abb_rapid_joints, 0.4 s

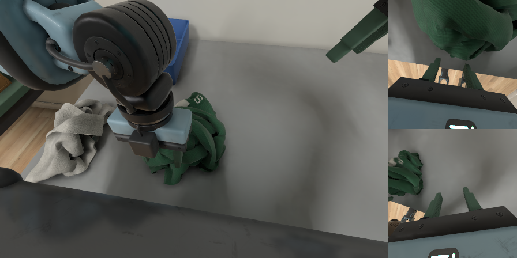R joints 141 46 -73 104 104 -104 28, 499 -210 253, 18 12 -98, 56 -83 0, 51. L joints 143 31 -94 131 -65 82 -85, 317 91 103, -15 0 -99, -4 -100 1, 56. Torso joints 303. Base. Head 9 57. Camera 215 10 390, 53 8 -84, 15 -99 0
T_ROB_R: MoveAbsJ [140.5,45.8,-72.6,104.4,103.7,-104.3,28.5], vmax, fine, tool0;
T_ROB_R: g_MoveTo 50.7;
T_ROB_L: MoveAbsJ [143.1,31.1,-94.3,131.0,-64.9,82.4,-85.0], vmax, fine, tool0;
T_ROB_L: g_MoveTo 55.8;
Set_torso [303.1];
Set_base [0.0,0.0,0.0];
Set_head [8.6,57.3];

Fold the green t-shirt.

T_ROB_L: MoveAbsJ [139.1,28.0,-99.9,133.0,-72.4,76.5,-78.7], vmax, fine, tool0;
T_ROB_L: g_MoveTo 58.8;
Set_base [0.0,-0.1,0.0];
Set_head [8.5,57.2];
